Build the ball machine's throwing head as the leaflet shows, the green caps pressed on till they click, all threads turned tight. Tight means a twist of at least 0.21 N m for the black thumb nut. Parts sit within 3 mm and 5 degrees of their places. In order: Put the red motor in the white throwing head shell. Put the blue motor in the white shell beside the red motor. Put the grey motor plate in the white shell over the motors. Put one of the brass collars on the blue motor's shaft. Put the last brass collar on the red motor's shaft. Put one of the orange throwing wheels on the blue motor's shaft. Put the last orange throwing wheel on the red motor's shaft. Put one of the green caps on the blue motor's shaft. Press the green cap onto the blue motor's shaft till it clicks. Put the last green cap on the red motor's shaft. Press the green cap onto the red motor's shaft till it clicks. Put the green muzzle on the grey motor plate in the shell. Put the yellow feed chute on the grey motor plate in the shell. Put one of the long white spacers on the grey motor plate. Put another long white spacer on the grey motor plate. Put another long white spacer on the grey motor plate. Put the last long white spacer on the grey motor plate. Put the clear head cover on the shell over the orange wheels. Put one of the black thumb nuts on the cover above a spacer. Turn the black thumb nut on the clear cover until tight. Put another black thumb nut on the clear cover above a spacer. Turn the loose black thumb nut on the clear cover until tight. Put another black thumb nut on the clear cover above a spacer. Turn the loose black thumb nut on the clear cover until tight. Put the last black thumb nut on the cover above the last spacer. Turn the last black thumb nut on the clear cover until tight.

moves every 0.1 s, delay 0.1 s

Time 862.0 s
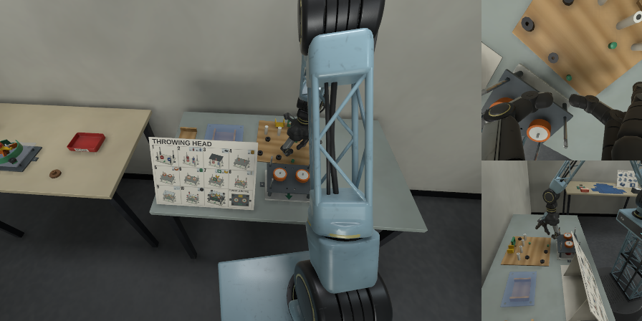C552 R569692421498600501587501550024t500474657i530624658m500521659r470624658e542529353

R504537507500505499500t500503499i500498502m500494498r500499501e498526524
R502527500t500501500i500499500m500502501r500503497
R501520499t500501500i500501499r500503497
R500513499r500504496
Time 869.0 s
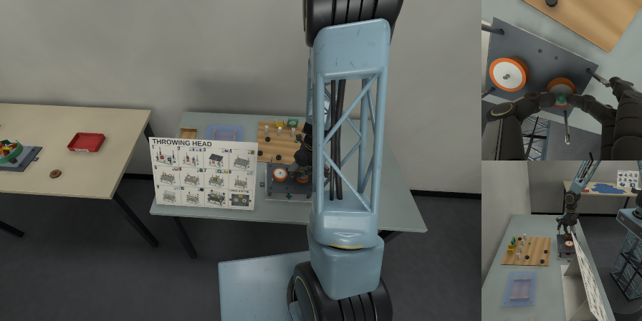C552 R573692389503600501596497527022t500475658i530597675m500521660r470599675e541520343

Rt500499500r500516490
Rt500501500i500515490r500514490
Ri500512491r500513490
Ri500510492r500510492
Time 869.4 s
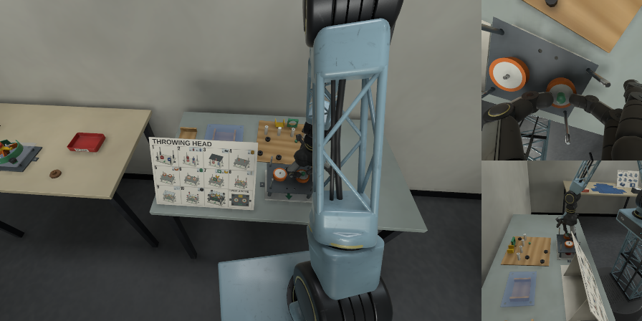C552 R573692389503600501596497527025t500474658i530619662m500523661r470619662e541520343

Rr500506495
hold
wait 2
R500499500
R500496500
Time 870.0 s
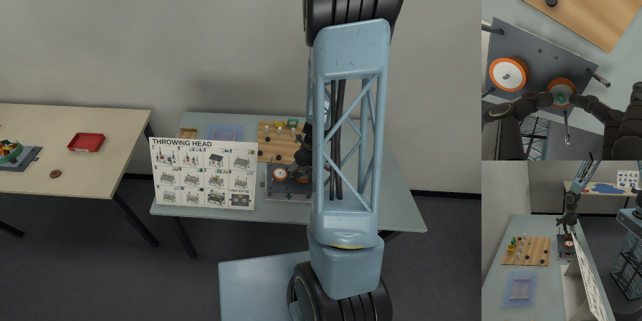C552 R573692389503600501596497527025t500474658i530624657m500523661r470625657e541520343

R500493500
R500492500
R500492500
R500493500
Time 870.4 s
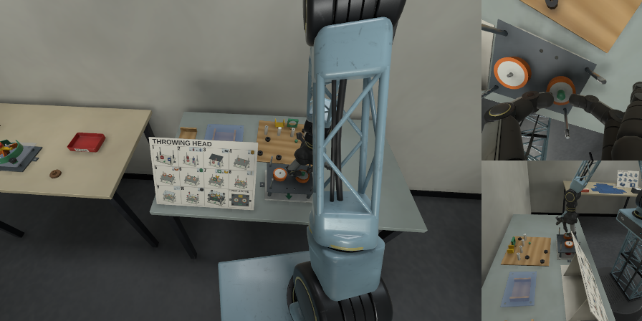C552 R572689389503600501596497527025t500474658i530624657m500523661r470625657e540519341

R500495500499500502500
R501497500499500503500
hold
R500500500500500501500
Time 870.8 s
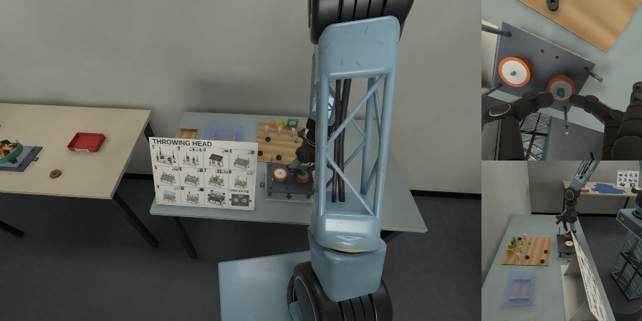C552 R573687389501600500596499527025t500474658i530624657m500523661r470625657e541518339

hold
hold
Rt500504500m500496500
Rt500505500m500494500
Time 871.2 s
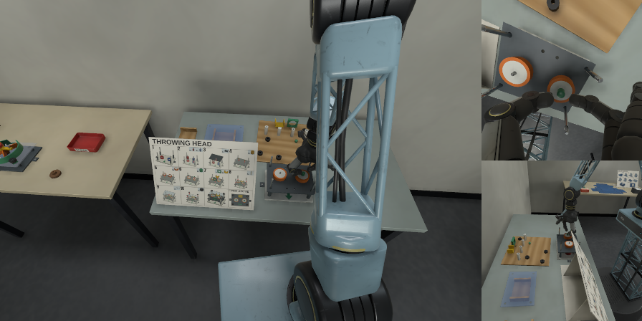C552 R572687389500600500596500527025t500474658i530624657m500523661r470625657e542518340

Rt500505500
Rt500504500m500494500
Rt500503500m500494500
Rt500503500m500494500
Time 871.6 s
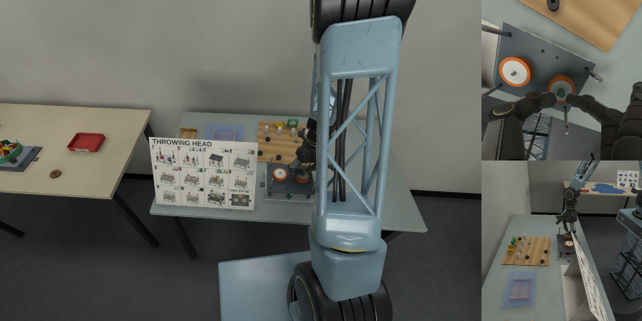C552 R573687389500600500596500527013t500479658i530624657m500516661r470625657e542518340

Rt500504500m500494500
Rt500504500m500494500
Rt500505499m500495499
Rt500505499
